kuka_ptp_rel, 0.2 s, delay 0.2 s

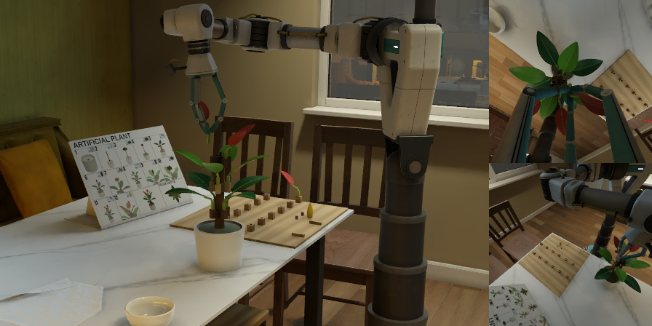R joints 92 40 -84 89 -84 100 -16, 513 -133 369, -10 3 -99, -41 -91 1, 2, tips 0 -8 199, 5 3 199, -8 4 199. Torso joints 460. Base. Camera 656 1736 698, -13 -97 -22, -99 13 1

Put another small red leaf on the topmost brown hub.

PTP_REL {A1 -1.06, A2 0.50, A3 -0.24, A4 1.48, A5 -0.57, A6 -1.10, A7 0.92}
GRIP(0.0)
